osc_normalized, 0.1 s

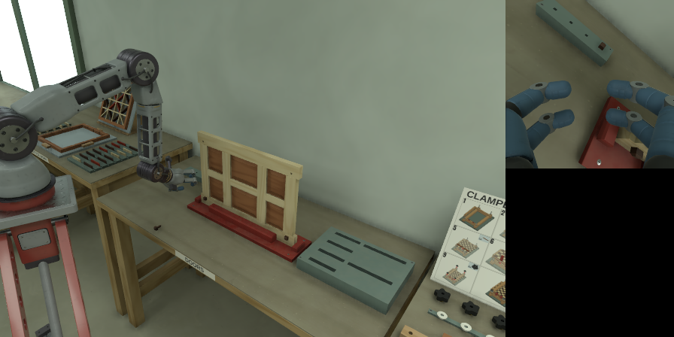R 386 -563 79, 44 -68 -59, -53 -72 44, 36, tips 19 -26 131, 18 26 131, -18 26 131, -18 -26 131. Base. Camera -993 -146 872, 79 -42 -45, -46 -89 1

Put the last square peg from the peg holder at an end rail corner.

[0.074, -0.071, -0.007, 0.055, 0.140, 0.067, 0.42, 0.000, 0.000, 0.000, 0.000, 0.000, 0.000, 0.000, 0.000, 0.000, 0.000, 0.000, 0.000, 0.000, 0.000, 0.000]
